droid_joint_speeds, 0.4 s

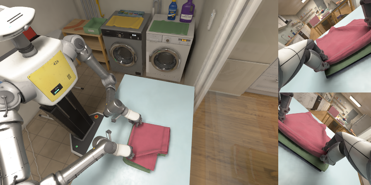R joints 53 51 -75 106 -159 54 -107, 596 -141 63, 14 3 -99, 96 23 14, 2, tips 16 35 134, 25 53 135, 2 54 137, -12 51 132. L joints 18 14 -51 105 -19 -84 65, 565 56 64, 15 2 -99, -98 -13 -15, 3, tips 16 -34 135, 25 -51 135, 9 -54 137, -11 -53 132. Torso joints 805. Base. Camera 768 -300 986, -26 55 -80, 92 38 -4

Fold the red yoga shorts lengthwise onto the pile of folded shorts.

[-0.01, 0.02, 0.00, 0.01, 0.00, -0.01, 0.00, 1.00, 0.000, 0.000, 0.000, 0.000, 0.000, 0.000, 0.000, 0.000, 0.000, 0.000, 0.000, 0.000, 0.00, -0.02, -0.01, -0.01, -0.02, -0.01, 0.01, 1.00, 0.000, 0.000, 0.000, 0.000, 0.000, 0.000, 0.000, 0.000, 0.000, 0.000, 0.000, 0.000, 0.000, 0.000, 0.000, 0.000]
